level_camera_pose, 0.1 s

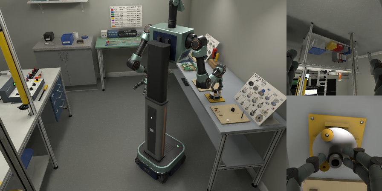R 688 1020 1683, 0 100 1, 97 0 24, 30, tips 0 -24 146, 12 23 147, -12 23 147. L -51 1083 1784, -59 65 -48, 63 0 -78, 126, tips 0 75 145, 12 -74 147, -12 -74 147. Base. Camera 1964, 0 54 84, 100 1 0
R672755671500600501597500524030t500500500i500500500m500500500 L487771696441565452563500422126t500500500i500500500m500500500 B500500500

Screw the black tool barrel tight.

R672755670500600500572500569030 L487771696441564452563500422126
